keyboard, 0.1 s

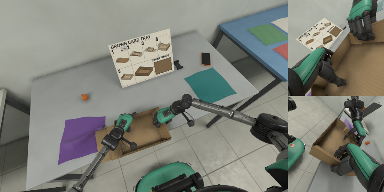R 79 765 263, -4 100 -1, -95 -4 -30, 33, tips 15 25 124, 21 72 125, 4 74 125, -13 72 121, -28 72 109. L -102 765 283, 14 93 35, -33 37 -87, 67, tips 18 10 123, 15 -101 125, 6 -44 74, -10 -40 66, -21 -39 59. Base. Camera 1601, -3 86 51, 100 4 0

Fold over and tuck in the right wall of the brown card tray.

R> d1 f2 w1 x1 L> x15
